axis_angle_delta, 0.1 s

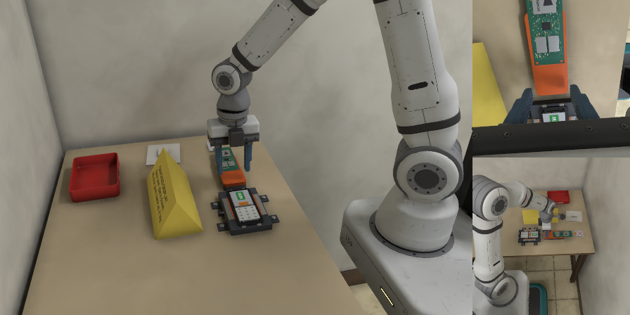R 384 -240 55, 0 0 -100, -100 0 0, 55. Base. Camera 556 569 558, -19 -85 -50, -98 22 -1

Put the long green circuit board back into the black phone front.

position: -0.1 -5.9 0.0; rotation: -0.99 0.12 -0.09 0.3
base: 0.0 0.0 0.0
